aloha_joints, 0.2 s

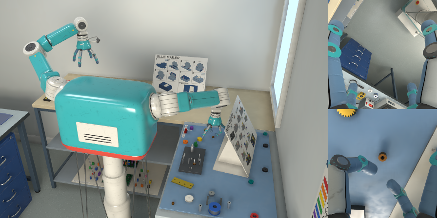R joints 64 58 -95 61 -78 56 -39, 505 -455 46, -1 1 -100, -62 -79 0, 23, tips 0 -18 111, 94 0 110, 0 18 111, -96 0 109. L joints 92 73 -55 100 -69 113 -37, 417 308 486, 0 0 -100, 0 -100 0, 126, tips 0 73 123, 73 0 123, 0 -73 123, -73 0 123. Torso joints 599. Base. Camera -1201 -575 1175, 84 22 -49, 25 -97 0
[1.601, 1.267, -0.955, 1.737, -1.207, 1.964, -0.641, 1.00, 0.000, 0.073, 0.123, 0.073, 0.000, 0.123, 0.000, -0.073, 0.123, -0.073, 0.000, 0.123, 1.113, 1.007, -1.666, 1.072, -1.358, 0.970, -0.677, 0.19, 0.000, -0.018, 0.111, 0.094, 0.000, 0.110, 0.000, 0.018, 0.111, -0.096, 0.000, 0.109, 0.599, 0.000, 0.000, 0.000]

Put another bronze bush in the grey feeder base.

[1.601, 1.267, -0.955, 1.737, -1.207, 1.965, -0.640, 1.00, 0.000, 0.073, 0.123, 0.073, 0.000, 0.123, 0.000, -0.073, 0.123, -0.073, 0.000, 0.123, 1.111, 0.970, -1.658, 1.000, -1.350, 0.980, -0.708, 0.19, 0.000, -0.018, 0.111, 0.097, 0.000, 0.108, 0.000, 0.018, 0.111, -0.096, 0.000, 0.109, 0.599, 0.000, 0.000, 0.000]
